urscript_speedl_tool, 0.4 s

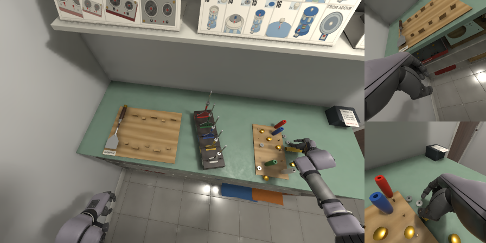R 647 788 243, -22 89 40, 94 8 34, 15, tips 15 26 124, 22 67 126, 5 44 74, -11 40 66, -27 38 60. L -339 779 -64, 3 98 -21, 7 -21 -98, 26, tips 15 -26 124, 22 -68 126, 5 -68 126, -11 -40 66, -27 -38 59. Base. Camera 851, 0 90 44, 100 0 0

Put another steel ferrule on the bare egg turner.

speedl(in_tool([-0.017, 0.033, 0.001, -0.05, -0.02, 0.05]), a=5) # right
rq_move(216) # right
set_thumb([0.000, 0.000, 0.000]) # right
set_index([0.000, 0.000, 0.000]) # right
set_middle([0.000, 0.000, 0.000]) # right
set_ring([0.000, 0.000, 0.000]) # right
set_little([0.000, 0.000, 0.000]) # right
speedl(in_tool([0.000, 0.000, 0.000, 0.00, 0.00, 0.00]), a=5) # left
rq_move(184) # left
set_thumb([0.000, 0.000, 0.000]) # left
set_index([0.000, 0.000, 0.000]) # left
set_middle([0.000, 0.000, 0.000]) # left
set_ring([0.000, 0.000, 0.000]) # left
set_little([0.000, 0.000, 0.000]) # left
set_base([0.000, 0.000, 0.000])
